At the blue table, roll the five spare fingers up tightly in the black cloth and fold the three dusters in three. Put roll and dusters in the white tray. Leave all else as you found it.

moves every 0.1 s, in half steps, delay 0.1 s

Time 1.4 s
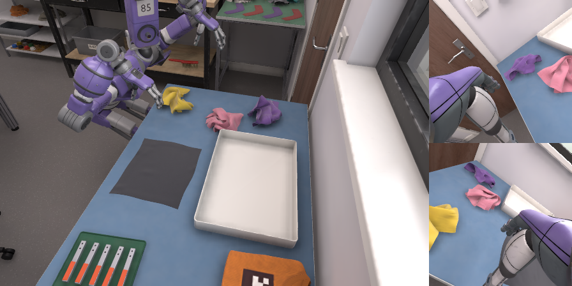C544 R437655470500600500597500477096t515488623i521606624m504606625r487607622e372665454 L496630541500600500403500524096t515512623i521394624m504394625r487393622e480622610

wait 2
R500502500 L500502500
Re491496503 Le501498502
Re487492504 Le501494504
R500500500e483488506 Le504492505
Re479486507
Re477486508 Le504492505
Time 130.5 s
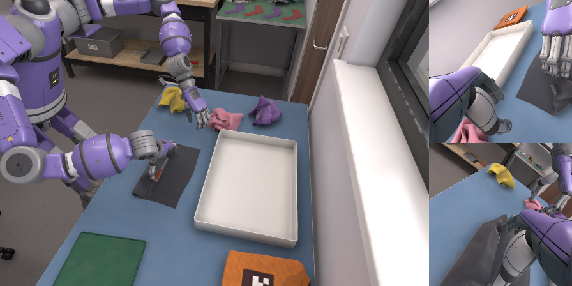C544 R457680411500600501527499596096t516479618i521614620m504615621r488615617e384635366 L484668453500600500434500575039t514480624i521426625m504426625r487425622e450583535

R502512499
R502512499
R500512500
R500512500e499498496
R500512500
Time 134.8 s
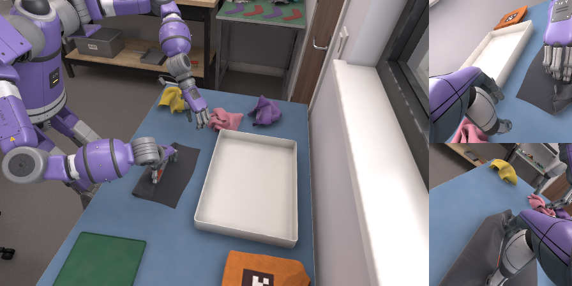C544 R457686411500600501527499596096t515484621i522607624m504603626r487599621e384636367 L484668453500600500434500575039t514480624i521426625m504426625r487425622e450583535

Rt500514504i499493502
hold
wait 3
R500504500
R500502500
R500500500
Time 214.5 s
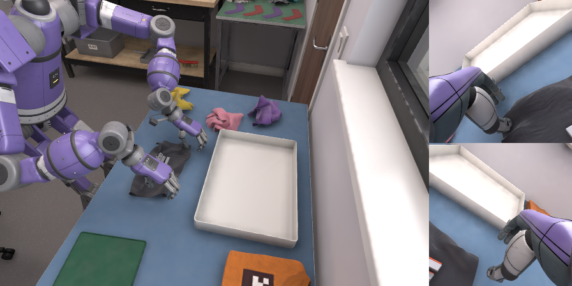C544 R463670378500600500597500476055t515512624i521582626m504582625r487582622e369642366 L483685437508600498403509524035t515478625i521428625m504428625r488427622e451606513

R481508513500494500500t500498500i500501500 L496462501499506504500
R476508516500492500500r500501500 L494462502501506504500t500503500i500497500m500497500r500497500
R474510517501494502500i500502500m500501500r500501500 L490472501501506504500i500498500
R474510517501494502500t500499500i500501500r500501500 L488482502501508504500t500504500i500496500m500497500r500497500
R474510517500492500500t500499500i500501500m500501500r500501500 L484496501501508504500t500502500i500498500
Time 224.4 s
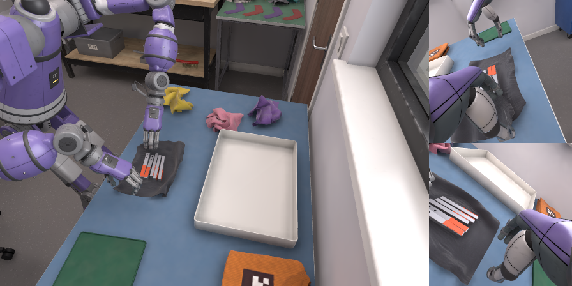C544 R433673382499600501600501491057t515511624i521583626m504583625r488583622e340630356 L441680442483599503492495600064t515493625i521414625m504414625r488413622e453575512

Le502518518
Le502528531
Le501542542
Le499550547
Le496560550
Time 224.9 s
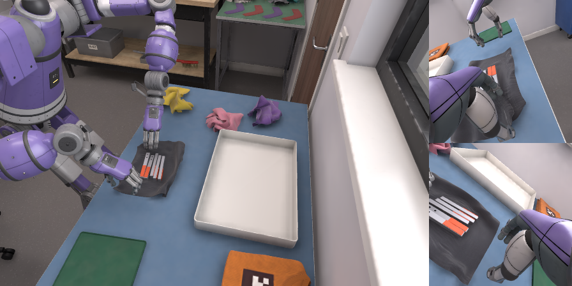C544 R433673382500600501600500491057t515511624i521583626m504583625r488583622e339630355 L441680442483599504492495600064t515493625i521414625m504414625r488413622e453581519

L500500500e490570552
Le486572547
Le483568539
Le480570534
R503498497i500499500m500499500 L500502500500504500500e480558523
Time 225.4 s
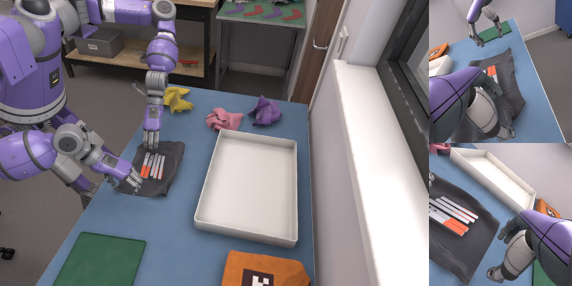C544 R433673382499600501600501491057t515511624i521583626m504583625r488583622e339630355 L441680443483599504492495600064t515493625i521414625m504414625r488413622e450599531

R509498495 L501504497501514502500e491532503
R514498491500502500500 L501508496499520504500
R513500489 L500508494499520504500
R512498492 L501506496501516502500
R509498495 L499504498501512502500
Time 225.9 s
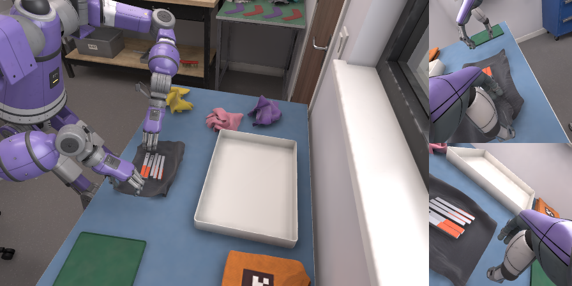C544 R435672381499600501600501491056t515511624i521582626m504582625r488583622e341630356 L441682442482598506504495600064t515493625i521414625m504414625r488413622e448607532

L499502498
L500500500500502500500
L500500500
hold
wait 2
L500502500499500503500
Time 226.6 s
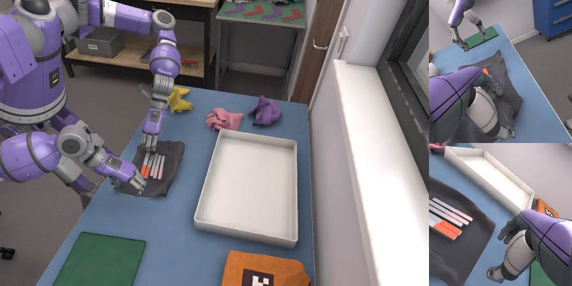C544 R437672380500600501600501491056t515511624i521582626m504582625r488583622e342630356 L441682442481598507510495599064t515493625i521414625m504414625r488413622e448608531

L502504499500502506500
L502504499501500508500
L501504497500500506500
L501506497500500506500
L501506497500500506500
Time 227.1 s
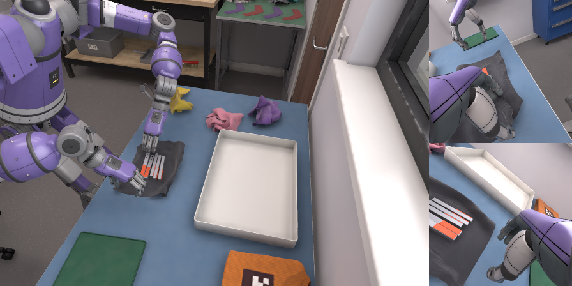C544 R437672380500600501600501491056t515511624i521582626m504582625r488583622e342630356 L441683442477597507510495599064t515493625i521414625m504414625r488413622e448609531

L503506497
L502504493501500502500
L501504489
L499504484e505496484
L498502482
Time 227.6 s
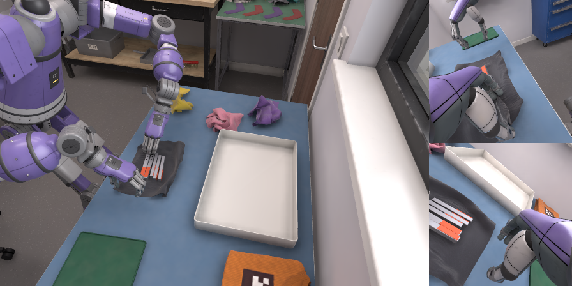C544 R437672380500600501600501491056t515511624i521582626m504582625r488583622e342630356 L441684440474596507510495599064t515493625i521414625m504414625r488413622e448611528

L497500480
L498500482
L498500482
L499500484
L498500482m500499501
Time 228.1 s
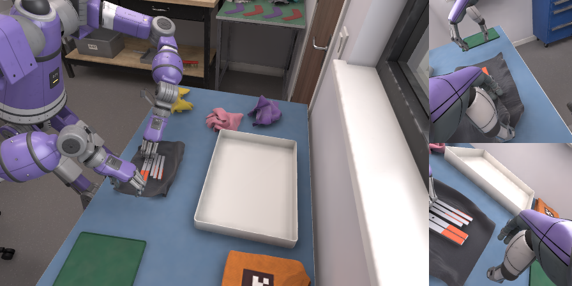C544 R437672380500600501600500491056t515511624i521582626m504582625r488583622e342630355 L440684435474596507510495599064t515493625i521414625m504414625r488413622e449611524

L498500482
L498502482
L498502482
L499500484
L500500487
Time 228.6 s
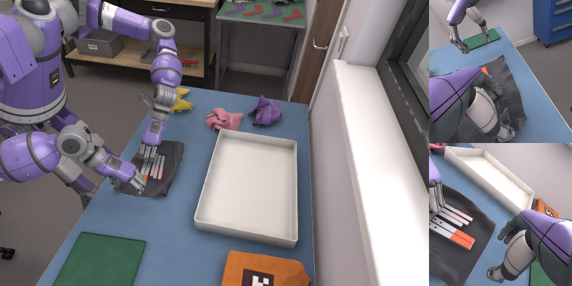C544 R437672380500600501600501491056t515511624i521582626m504582625r488583622e342630355 L440685430474596507510495599064t515493625i521414625m504414626r488413622e449612519

L499500490
L498500494
hold
hold
R501500497 L501492502
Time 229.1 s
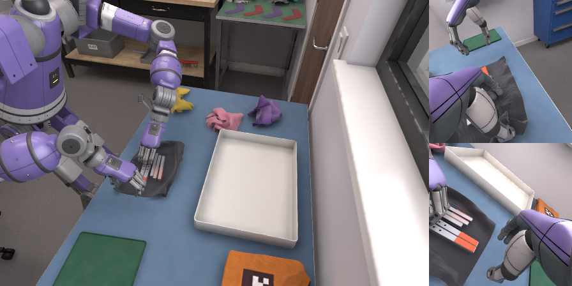C544 R437672380500600501600500491056t515511624i521582626m504582625r488583622e342631355 L440684428474596507510495599064t515493625i521414625m504414626r488413622e449612517

R501500496 L502484506
R500500494 L501476508
R497502492 L500472506
R497500492 L501476504500498500500e506478506
R498500494 L503484501499494498500
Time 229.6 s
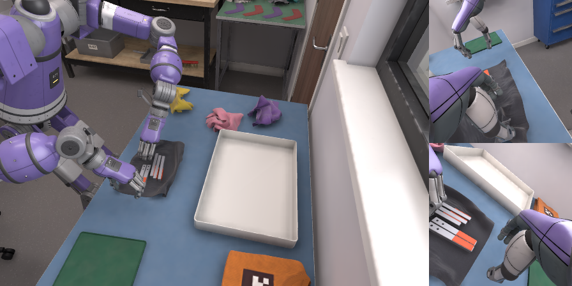C544 R436672378500600501600501491056t515511624i521582626m504582625r488583622e342630355 L440679429474596507510495599064t515493625i521414625m504413626r488413622e450610519

R501500496 L502490499499488496500
R501500496 L502492499501484496500
L504492499499480496500
R499500498 L504492499499478496500
R499500498 L504494499501476496500
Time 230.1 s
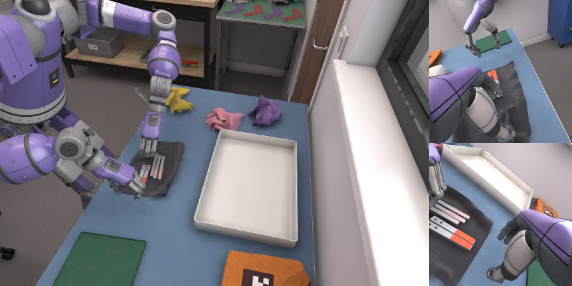C544 R436672377500600501600501491056t515511624i521582626m504582625r488583622e341629355 L441677429476597503496496600064t515493625i521414625m504413626r488413622e451605521

R499500496 L506494498500474494500
R499500496500502500500 L505496496500472494500
L503496497500470494500
L506496498500468494500
R499500498 L508496497498468494500
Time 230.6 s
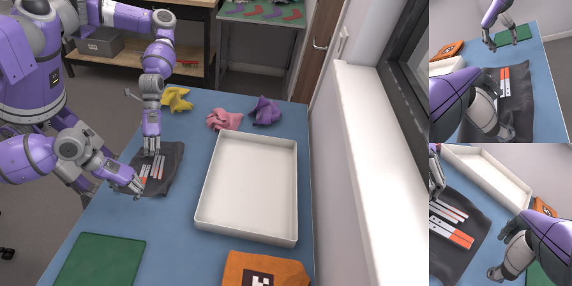C544 R436672377500600501599500490056t515511624i521582626m504582625r488583622e341629355 L442675428482598498471497596064t515493625i521414625m504413626r488413622e451604524

L507498496498470494500
L505500496500470494500e494522500
R499500498 L505498496500472494500
L507498496499472496500
R499500498 L507500496499474498500
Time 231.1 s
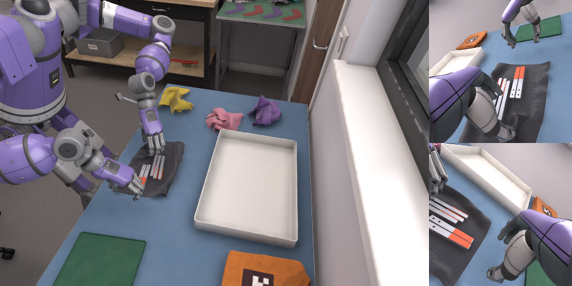C544 R436672376500600501599500490056t515511624i521582626m504582625r488583622e341628354 L444675427488599493446500584064t515493625i521414625m504413626r488413622e449610525

R499500498 L506502498499476498500
R499500496 L505500496501476497500
L505500496501476497500
R499500498 L506500494501478497500
R499500498 L507502496501478497500e500508481
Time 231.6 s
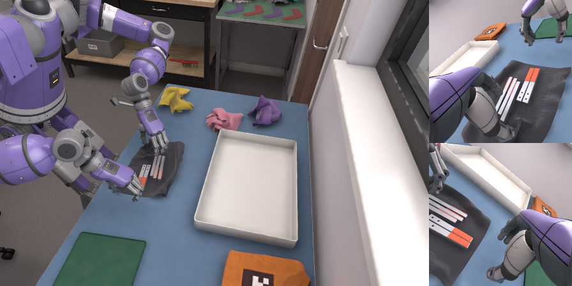C544 R436672376500600501599500490056t515511624i521582626m504582625r488583622e340628354 L446675426492599490428501569064t515493625i521414625m504413626r488413622e447615522

R501500497 L507500496501476497500
R499500498 L507500496501476497500
R499500496 L508500493502478499500
L508502493502478499500
L508502493502476499500
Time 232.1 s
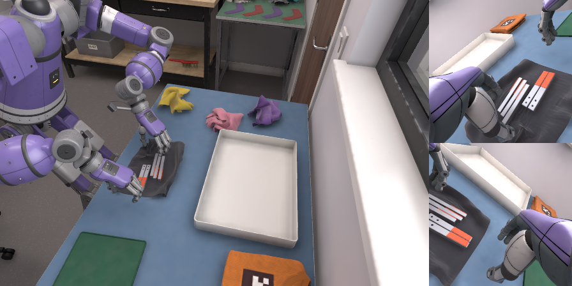C544 R436672375500600501599501490056t515511624i521582626m504582625r488583622e340628354 L448675425495599490415501552064t515493625i521414625m504413626r488413622e447618517

R499500498 L506502494504476499500
R499500496 L508500493504476499500
L508502493502476499500e497502472
L508502493502476499500
R499500498 L510502492504476499500
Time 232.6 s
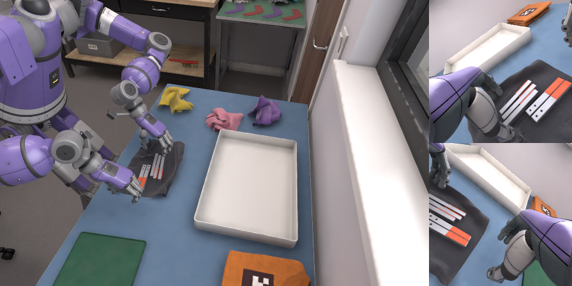C544 R436672374500600501599500490056t515511624i521582626m504582625r488583622e340627354 L451675423498600492405500532064t515493625i521414625m504413626r488413622e446621510

L508502493504476499500
R501500496 L508502493502478499500
L508502493502480499500
L508502493503482501500
L504502494503486501500
